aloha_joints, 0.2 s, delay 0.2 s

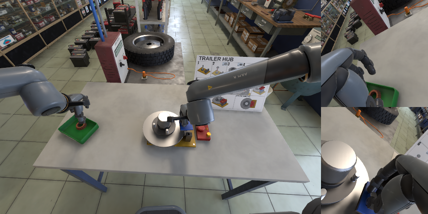R joints 104 63 -115 123 -128 55 -78, 476 -121 972, -2 0 -100, 100 -8 -2, 5, tips 17 36 123, 24 58 125, 6 57 124, -13 42 57. L joints 111 101 -122 124 -119 50 -109, 491 305 1036, 1 0 -100, -97 -26 -1, 29, tips 18 -16 108, 27 -78 109, 6 -44 75, -13 -40 66. Torso joints 727. Head -2 49. Camera 129 -1 1479, 66 -3 -75, -4 -100 0
[1.929, 1.769, -2.130, 2.164, -2.080, 0.866, -1.899, 0.30, 0.018, -0.016, 0.108, 0.027, -0.078, 0.109, 0.006, -0.044, 0.075, -0.013, -0.040, 0.066, 1.816, 1.106, -2.001, 2.141, -2.231, 0.968, -1.361, 0.05, 0.017, 0.036, 0.123, 0.024, 0.058, 0.125, 0.006, 0.057, 0.124, -0.013, 0.042, 0.057, 0.727, -0.037, 0.851]

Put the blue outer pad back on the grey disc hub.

[1.928, 1.771, -2.130, 2.164, -2.079, 0.864, -1.901, 0.30, 0.018, -0.015, 0.108, 0.027, -0.078, 0.109, 0.006, -0.044, 0.075, -0.013, -0.040, 0.066, 1.780, 1.070, -1.995, 2.110, -2.266, 0.960, -1.332, 0.00, 0.018, 0.051, 0.118, 0.024, 0.048, 0.121, 0.006, 0.049, 0.121, -0.013, 0.041, 0.057, 0.728, -0.037, 0.850]
